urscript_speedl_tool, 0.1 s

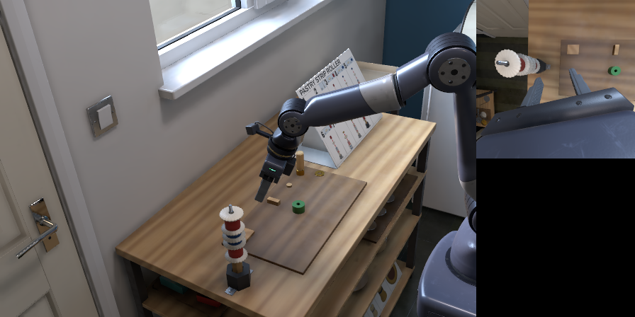R -4 744 1045, -38 92 10, 26 0 97, 55. Base. Camera 984, -5 53 85, 100 9 0

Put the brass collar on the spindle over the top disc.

speedl(in_tool([-0.069, 0.213, 0.047, -0.13, 0.01, 0.34]), a=5)
rq_move(151)
set_base([0.000, 0.000, 0.00])
